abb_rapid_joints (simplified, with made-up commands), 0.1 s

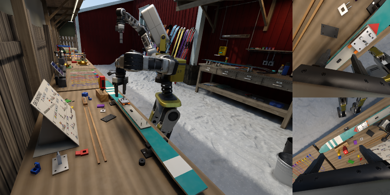R joints 161 38 -123 90 -38 108 -136, 342 -214 518, 0 0 -100, 0 100 0, 110. L joints 100 39 -103 122 -87 80 -140, 350 114 176, 0 0 -100, -68 -74 0, 65. Torso joints 459. Base. Camera 349 1056 515, -18 -92 -36, -98 17 6
T_ROB_R: MoveAbsJ [161.2,37.7,-123.3,89.6,-38.1,108.2,-136.2], v10, fine, tool0;
T_ROB_R: g_MoveTo 110.0;
T_ROB_L: MoveAbsJ [100.3,38.5,-102.8,122.1,-86.8,80.4,-140.1], v10, fine, tool0;
T_ROB_L: g_MoveTo 65.1;
Set_torso [458.6];
Set_base [0.0,0.0,0.0];

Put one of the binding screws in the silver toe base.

T_ROB_R: MoveAbsJ [161.2,37.6,-123.2,89.6,-38.1,108.2,-136.1], v300, fine, tool0;
T_ROB_L: MoveAbsJ [100.4,38.7,-102.8,122.1,-86.8,80.5,-139.8], v300, fine, tool0;
Set_base [0.0,0.0,6.5];
